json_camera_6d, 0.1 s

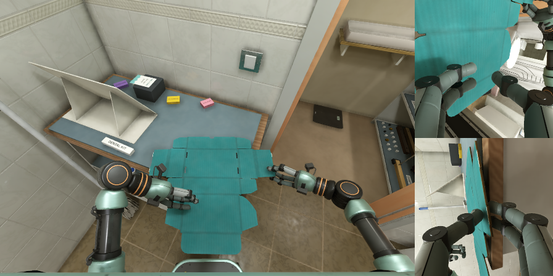R 242 124 701, -82 -23 52, 25 67 70, 4, tips 0 -9 145, 12 12 146, -12 12 147. L -54 197 572, 75 44 49, 66 -43 -62, 20, tips 0 19 146, 12 -18 147, -12 -17 147. Base. Head 0 52. Camera 657, 0 -62 -79
{"right": {"position": [0.242, 0.124, 0.701], "rotation": [0.510, -0.705, 0.492, 0.249, 0.669, 0.700], "gripper": 0.004, "thumb": [0.000, -0.009, 0.145], "index": [0.012, 0.012, 0.146], "middle": [-0.012, 0.012, 0.147]}, "left": {"position": [-0.054, 0.197, 0.572], "rotation": [0.070, -0.788, 0.611, 0.655, -0.426, -0.624], "gripper": 0.020, "thumb": [0.000, 0.019, 0.146], "index": [0.012, -0.018, 0.147], "middle": [-0.012, -0.017, 0.147]}, "base": [0.000, 0.000, 0.000], "head": [-0.002, 0.908]}

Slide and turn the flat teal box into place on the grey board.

{"right": {"position": [0.229, 0.101, 0.698], "rotation": [0.416, -0.798, 0.437, 0.337, 0.581, 0.741], "gripper": 0.037, "thumb": [0.000, -0.031, 0.145], "index": [0.012, 0.031, 0.146], "middle": [-0.012, 0.030, 0.146]}, "left": {"position": [-0.054, 0.198, 0.573], "rotation": [0.069, -0.787, 0.613, 0.655, -0.427, -0.623], "gripper": 0.020, "thumb": [0.000, 0.019, 0.146], "index": [0.012, -0.018, 0.147], "middle": [-0.012, -0.018, 0.147]}, "base": [0.000, 0.000, 0.000], "head": [-0.001, 0.908]}
